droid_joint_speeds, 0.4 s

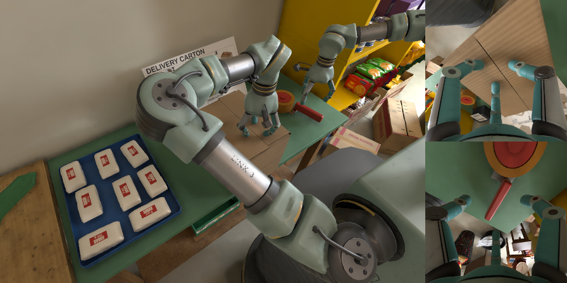R joints 118 44 -126 101 -97 85 -78, 500 -276 116, 0 0 -100, 19 -98 0, 96, tips 0 -56 147, 48 28 147, -48 28 147. L joints 120 29 -102 116 -95 99 144, 400 97 218, 0 0 -100, -3 100 0, 50, tips 0 34 146, 28 -16 147, -28 -17 147. Torso joints 273. Base. Camera 55 432 733, 55 -30 -78, -49 -87 -2

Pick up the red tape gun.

[-0.14, 0.02, -0.02, 0.03, -0.07, -0.14, -0.02, 0.40, 0.000, 0.006, 0.000, -0.005, -0.004, 0.000, 0.005, -0.004, 0.000, 0.00, 0.00, 0.00, 0.00, 0.00, 0.00, 0.00, 0.61, 0.000, 0.000, 0.000, 0.004, 0.001, -0.001, -0.001, 0.002, 0.002, 0.000, 0.000, 0.000, 0.000]
